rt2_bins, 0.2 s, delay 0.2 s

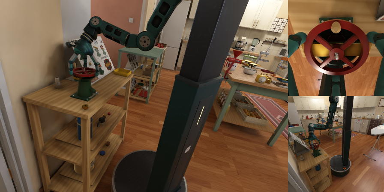R 383 297 150, 0 0 -100, 6 -100 0, 127, tips 0 -71 153, 63 37 152, -62 36 152. Base. Camera -400 632 438, 62 -66 -43, -67 -73 15

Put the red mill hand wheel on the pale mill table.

0 128 128 128 128 128 128 70 128 134 128 120 124 126 136 124 126 128 128 128
